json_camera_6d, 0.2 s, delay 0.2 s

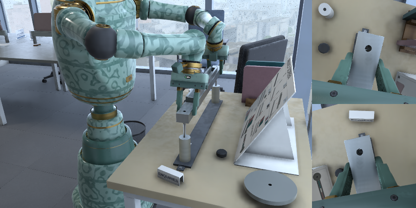R 98 21 948, -8 99 11, -93 -11 35, 40. L 269 -150 1346, 15 77 62, 93 11 -36, 40. Base. Camera 559, -4 -92 -38
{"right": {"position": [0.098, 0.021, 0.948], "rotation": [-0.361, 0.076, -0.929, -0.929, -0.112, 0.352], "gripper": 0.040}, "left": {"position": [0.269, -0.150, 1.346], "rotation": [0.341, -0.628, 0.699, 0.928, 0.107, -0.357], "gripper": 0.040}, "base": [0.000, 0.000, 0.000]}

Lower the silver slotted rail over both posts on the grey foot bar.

{"right": {"position": [0.098, 0.024, 0.950], "rotation": [-0.356, 0.076, -0.931, -0.931, -0.109, 0.347], "gripper": 0.030}, "left": {"position": [0.270, -0.146, 1.349], "rotation": [0.336, -0.632, 0.698, 0.930, 0.105, -0.353], "gripper": 0.029}, "base": [0.000, 0.000, 0.000]}
